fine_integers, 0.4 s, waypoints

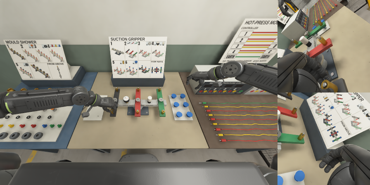R 508 -328 224, 0 0 -100, 77 64 0, 40, tips 13 13 105, 20 65 105, 5 66 105, -8 33 55, -18 32 50. L 384 161 136, 0 -1 -100, -26 97 -1, 10, tips 13 -27 104, 20 -50 106, 5 -50 105, -9 -35 47, -18 -35 43. Base. Head 0 52. Camera 128 -1 644, 61 0 -79, 0 -100 0
50812,-32812,22405,-13264,-28471,-79,3991,1263,1318,10456,2001,6537,10484,485,6601,10548,-803,3348,5531,-1794,3244,4957,38393,16141,13551,4145,-31135,126,1006,1317,-2720,10403,2025,-4958,10557,516,-5014,10543,-869,-3535,4723,-1812,-3481,4276,0,0,0,-17,9093

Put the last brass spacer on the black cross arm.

50823,-32780,22407,-13193,-28517,-36,4087,1280,1324,10458,2001,6618,10510,486,6596,10552,-806,3358,5464,-1777,3245,4968,38405,16149,12404,4338,-31096,-35,0,1397,-4086,9917,1814,-4213,10234,489,-4231,10210,-839,-3508,4741,-1750,-3389,4363,24,-12,0,8,9073
